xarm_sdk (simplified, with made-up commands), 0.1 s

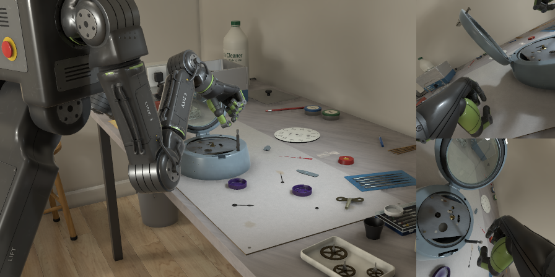R 424 -226 137, 15 -45 -88, 97 24 4, 10, tips 17 29 106, 18 64 107, 7 43 74, -10 40 66, -21 40 59. L 450 78 26, 22 -29 -93, -91 29 -31, 3, tips 17 -34 107, 18 -60 107, 6 -43 74, -10 -40 66, -21 -39 59. Base. Camera -620 -997 554, 73 60 -33, 62 -78 -4
right.set_servo_cartesian([424.1, -226.5, 136.6, 177.5, 27.9, 103.0])
right.set_gripper_position(88)
right.move_thumb(17.5, 28.9, 106.1)
right.move_index(17.8, 64.4, 107.3)
right.move_middle(6.7, 43.3, 73.7)
right.move_ring(-9.7, 40.1, 65.7)
right.move_little(-21.1, 39.6, 59.4)
left.set_servo_cartesian([449.9, 78.3, 25.8, -161.6, -11.6, -111.5])
left.set_gripper_position(23)
left.move_thumb(17.4, -33.9, 106.6)
left.move_index(18.3, -59.6, 107.4)
left.move_middle(6.1, -43.4, 74.2)
left.move_ring(-10.0, -40.2, 66.2)
left.move_little(-21.4, -39.3, 59.4)
base.move(0.0, 0.0, 0.0)

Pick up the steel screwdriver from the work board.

right.set_servo_cartesian([425.3, -227.4, 137.0, 177.5, 22.3, 96.0])
right.set_gripper_position(90)
right.move_thumb(17.4, 29.5, 106.1)
right.move_index(17.9, 64.1, 106.6)
right.move_middle(6.7, 43.3, 73.8)
right.move_ring(-9.8, 39.6, 64.9)
right.move_little(-20.8, 39.6, 59.4)
left.set_servo_cartesian([449.8, 78.5, 25.7, -161.7, -11.5, -111.5])
left.set_gripper_position(26)
left.move_thumb(17.3, -33.7, 106.7)
left.move_index(18.2, -59.8, 107.5)
left.move_middle(6.0, -43.3, 73.4)
left.move_little(-21.1, -39.3, 59.5)
base.move(0.0, 0.1, 0.0)
